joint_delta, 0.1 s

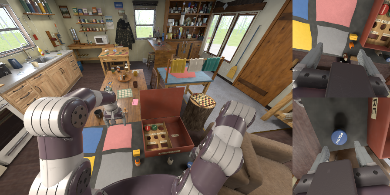R joints 49 39 19 130 -3 -8 -136, 226 -377 116, 1 0 -100, 100 0 1, 68. L joints -9 18 4 105 0 53 9, 433 130 357, 0 0 -100, 0 -100 0, 94. Torso joints 810. Base. Camera 26 -13 896, 77 -10 -63, -13 -99 0

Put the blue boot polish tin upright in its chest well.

R505535518476523469473500 L500500500501499499501500 B500500500
